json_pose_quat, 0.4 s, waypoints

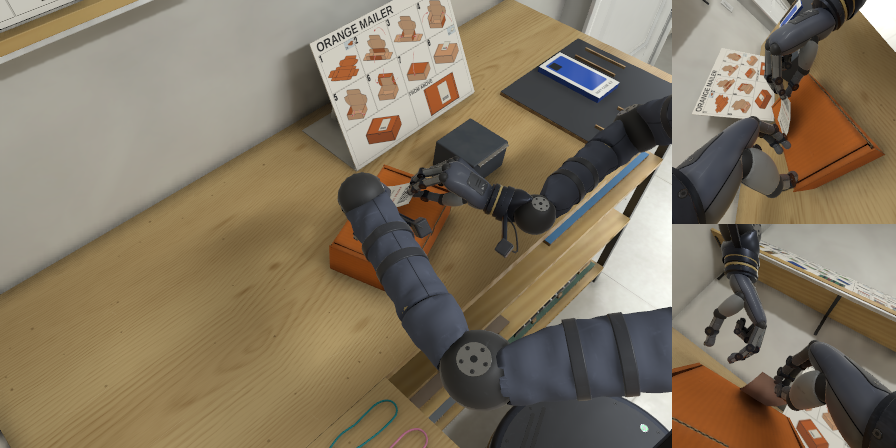R 581 -51 994, 85 5 -53, 53 3 85, 0, tips 15 40 124, 23 51 125, 7 50 126, -10 43 56, -22 42 51. L 636 63 984, 24 1 -97, -6 100 0, 34, tips 15 -22 124, 24 -71 125, 6 -71 125, -10 -40 66, -21 -40 59. Base. Camera 348 742 1855, 29 -58 -76, -89 -45 0
{"right": {"position": [0.581, -0.051, 0.994], "rotation": [0.333, 0.601, 0.635, 0.353], "gripper": 0.000, "thumb": [0.015, 0.040, 0.124], "index": [0.023, 0.051, 0.125], "middle": [0.007, 0.050, 0.126], "ring": [-0.010, 0.043, 0.056], "little": [-0.022, 0.042, 0.051]}, "left": {"position": [0.636, 0.063, 0.984], "rotation": [0.122, -0.030, 0.992, 0.004], "gripper": 0.034, "thumb": [0.015, -0.022, 0.124], "index": [0.024, -0.071, 0.125], "middle": [0.006, -0.071, 0.125], "ring": [-0.010, -0.040, 0.066], "little": [-0.021, -0.040, 0.059]}, "base": [0.000, 0.000, 0.000]}

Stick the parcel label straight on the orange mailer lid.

{"right": {"position": [0.564, -0.050, 0.969], "rotation": [0.318, 0.609, 0.643, 0.339], "thumb": [0.014, 0.057, 0.117], "index": [0.021, 0.043, 0.121], "middle": [0.005, 0.040, 0.120], "little": [-0.021, 0.042, 0.051]}, "left": {"position": [0.642, 0.012, 0.982], "rotation": [0.122, -0.034, 0.992, 0.004]}}
